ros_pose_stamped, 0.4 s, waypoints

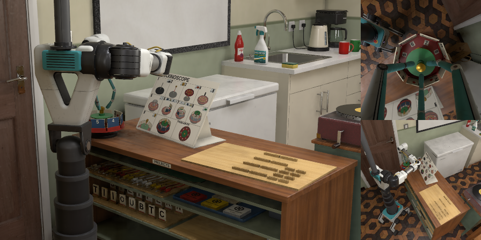R 583 111 954, 0 0 -100, 100 -5 0, 38, tips 0 -26 199, 23 12 200, -21 14 200. Base. Camera -1814 -868 1543, 94 24 -25, 24 -97 0
pose: {position: {x: 0.5832, y: 0.1107, z: 0.9543}, orientation: {x: -0.724, y: -0.689, z: 0.001, w: 0.001}}
gripper: {position: 0.0385}
thumb: {thumb_x: 0.0000, thumb_y: -0.0264, thumb_z: 0.1989}
index: {index_x: 0.0226, index_y: 0.0118, index_z: 0.1995}
middle: {middle_x: -0.0208, middle_y: 0.0138, middle_z: 0.1996}
base: {forward: 0.0000, left: 0.0000, turn_left: 0.000}

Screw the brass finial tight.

pose: {position: {x: 0.5815, y: 0.0933, z: 1.0142}, orientation: {x: -0.700, y: -0.714, z: 0.003, w: -0.002}}
gripper: {position: 0.0625}
thumb: {thumb_x: 0.0000, thumb_y: -0.0375, thumb_z: 0.1996}
index: {index_x: 0.0326, index_y: 0.0188, index_z: 0.1995}
middle: {middle_x: -0.0329, middle_y: 0.0188, middle_z: 0.1996}
base: {forward: 0.0000, left: -0.0001, turn_left: 0.000}
